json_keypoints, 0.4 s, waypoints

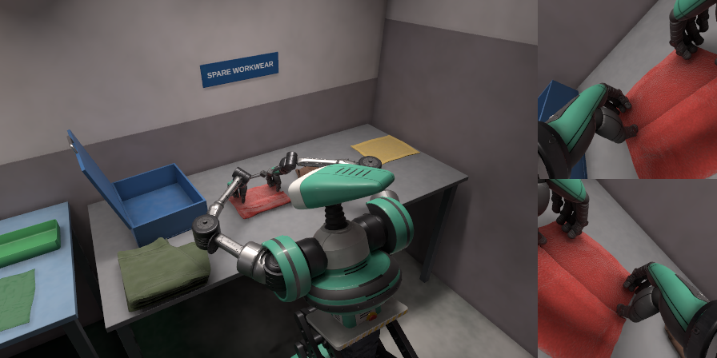R 705 -75 35, 3 1 -100, 98 17 4, 35, tips 15 22 125, 21 72 125, 4 72 125, -12 71 122, -28 74 109. L 707 98 33, 3 0 -100, -99 14 -3, 34, tips 15 -22 124, 21 -72 125, 4 -72 125, -12 -72 122, -27 -74 109. Base. Camera -552 556 1003, 75 -36 -55, -46 -89 -4
{"right": {"points": [701.2, -75.5, 154.6, 678.4, -79.3, 33.7, 732.4, -70.0, 35.6], "thumb": [14.9, 21.8, 124.6], "index": [20.5, 71.8, 125.1], "middle": [4.1, 71.6, 125.3], "ring": [-12.5, 71.2, 122.0], "little": [-27.6, 73.6, 108.9]}, "left": {"points": [703.3, 97.2, 152.9, 680.6, 101.5, 32.1, 734.3, 93.9, 33.9], "thumb": [15.1, -22.4, 124.4], "index": [21.0, -71.7, 125.2], "middle": [3.8, -71.6, 125.4], "ring": [-12.3, -72.0, 122.1], "little": [-27.1, -73.9, 109.3]}, "base": [0.0, 0.0, 0.000]}

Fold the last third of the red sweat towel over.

{"right": {"points": [760.0, -67.7, 191.4, 733.3, -72.7, 71.3, 787.3, -63.3, 71.4], "thumb": [14.7, 21.7, 124.3], "index": [21.0, 72.0, 125.0], "middle": [4.2, 71.5, 125.3], "ring": [-12.3, 70.7, 121.7], "little": [-27.9, 73.0, 109.1]}, "left": {"points": [760.4, 114.5, 189.7, 734.4, 118.8, 69.5, 788.0, 111.2, 69.8], "thumb": [15.0, -22.6, 124.4], "index": [20.9, -71.5, 125.1], "middle": [3.8, -71.7, 125.4], "ring": [-12.2, -72.1, 122.1], "little": [-27.0, -74.1, 109.3]}, "base": [0.0, -0.1, 0.000]}
